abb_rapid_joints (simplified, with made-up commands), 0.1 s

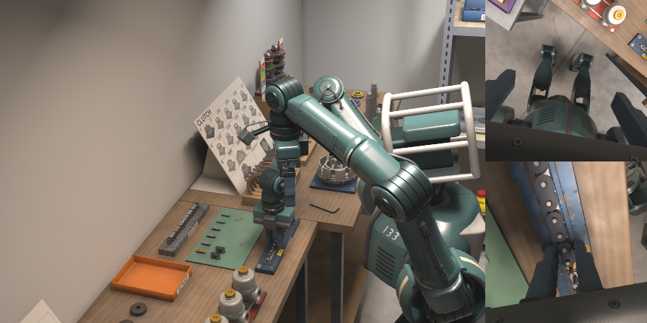R joints -31 132 13 125 -71 51 -20, 358 -302 34, 0 0 -100, -91 42 0, 20. L joints 160 10 -119 70 -24 107 -129, 348 53 441, 0 0 -100, 0 -100 0, 110. Torso joints 361. Base. Camera 448 1205 1140, -1 -88 -48, -100 4 -6
T_ROB_R: MoveAbsJ [-31.3,132.3,12.8,125.2,-70.5,51.0,-20.1], v10, fine, tool0;
T_ROB_R: g_MoveTo 19.7;
T_ROB_L: MoveAbsJ [159.7,10.2,-119.2,69.5,-23.8,107.4,-128.8], v10, fine, tool0;
T_ROB_L: g_MoveTo 110.0;
Set_torso [360.6];
Set_base [0.0,0.0,0.0];

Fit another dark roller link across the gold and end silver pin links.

T_ROB_R: MoveAbsJ [-29.5,132.0,13.0,125.3,-69.1,52.6,-21.0], v80, fine, tool0;
T_ROB_R: g_MoveTo 29.1;
T_ROB_L: MoveAbsJ [159.8,10.2,-119.2,69.6,-23.7,107.4,-128.8], v10, fine, tool0;
Set_base [-0.2,0.0,0.0];
